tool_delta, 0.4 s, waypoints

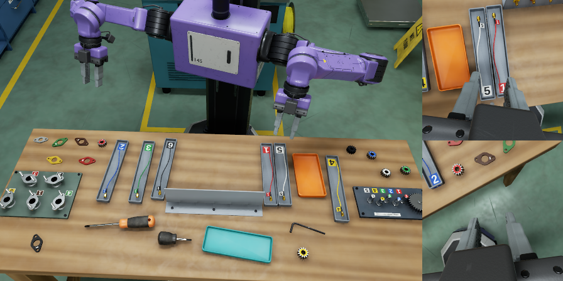R -404 797 901, -13 93 -35, -94 0 34, 38. L 217 797 675, -13 93 -35, -94 0 34, 38. Base. Camera 950, 0 78 63, 100 0 0

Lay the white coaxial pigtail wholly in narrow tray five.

done
